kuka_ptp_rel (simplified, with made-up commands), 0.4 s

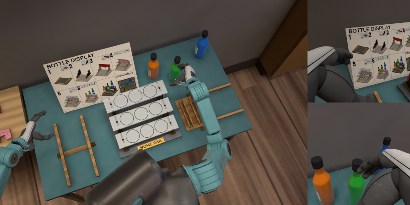R joints 21 31 8 115 24 -80 65, 551 -364 243, 44 43 -79, 69 -72 0, 84, tips 15 -3 125, 21 96 126, 4 96 126. L joints 55 75 -53 113 88 -38 43, 495 249 271, -2 -65 -76, -100 2 0, 92, tips 18 -23 124, 24 -129 111, 4 -132 118. Torso joints 313. Base. Camera -9 -17 1493, 35 -15 -93, -37 -93 1

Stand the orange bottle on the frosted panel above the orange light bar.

R: PTP_REL {A1 7.86, A2 -9.66, A3 -10.86, A4 -3.10, A5 -25.21, A6 -8.61, A7 15.84}
L: PTP_REL {A1 0.01, A2 -0.04, A3 -0.01, A4 -0.06, A5 0.01, A6 -0.02, A7 -0.03}
L: GRIP(92.1)
SET_base({forward 0.2, left 0.3, turn_left 0.01})
